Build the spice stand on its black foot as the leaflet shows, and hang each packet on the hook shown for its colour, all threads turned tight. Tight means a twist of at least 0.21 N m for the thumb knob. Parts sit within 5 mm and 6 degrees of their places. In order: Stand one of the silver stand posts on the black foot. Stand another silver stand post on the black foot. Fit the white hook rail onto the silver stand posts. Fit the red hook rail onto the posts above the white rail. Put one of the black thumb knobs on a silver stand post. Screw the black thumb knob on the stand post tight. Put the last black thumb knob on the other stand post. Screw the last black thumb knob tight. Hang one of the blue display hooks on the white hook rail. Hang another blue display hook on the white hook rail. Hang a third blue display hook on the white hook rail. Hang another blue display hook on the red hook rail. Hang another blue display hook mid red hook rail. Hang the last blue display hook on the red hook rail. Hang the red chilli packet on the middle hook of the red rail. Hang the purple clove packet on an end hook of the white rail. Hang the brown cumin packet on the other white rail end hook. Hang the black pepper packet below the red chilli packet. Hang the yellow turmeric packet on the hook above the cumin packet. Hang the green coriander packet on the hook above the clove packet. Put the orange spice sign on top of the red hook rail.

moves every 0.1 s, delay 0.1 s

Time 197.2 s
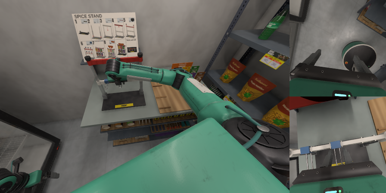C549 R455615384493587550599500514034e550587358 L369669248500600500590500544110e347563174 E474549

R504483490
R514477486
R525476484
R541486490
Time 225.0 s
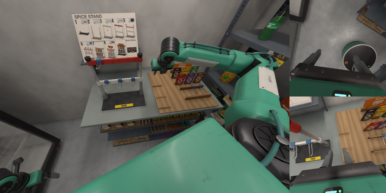C549 R524591380492586551599500516034e620557337 L368669248500600500590500544110e347563174 E474549

R552520506
R551521507
R550522508
R550524509
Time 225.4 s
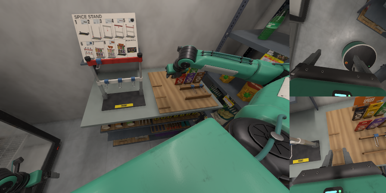C549 R545600383492585551599500516034e636558319 L368669249500600500590500544110e347563174 E474549

R549525510
R549526510501501500500
R548526510
R548526510e514497472
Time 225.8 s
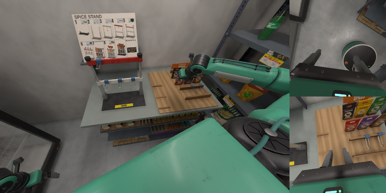C549 R566611388493585552599499515034e644555303 L368669249500600500590500544110e346563174 E474549

R548525511
R548525511
R548526510
R548526510501500501500
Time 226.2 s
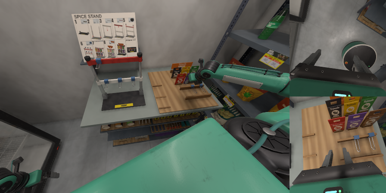C549 R583621392493585552599499515034e647554296 L368669249500600500590500544110e346563174 E474549

R548526511
R543528511
R537530511
R524527509
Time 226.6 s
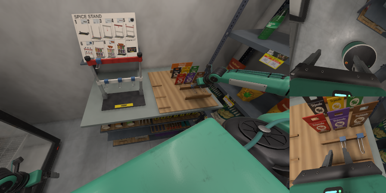C549 R604634398492585552599500516034e648552293 L368669249500600500590500544110e346563174 E474549

R511522507
R502513503
R500505500
hold
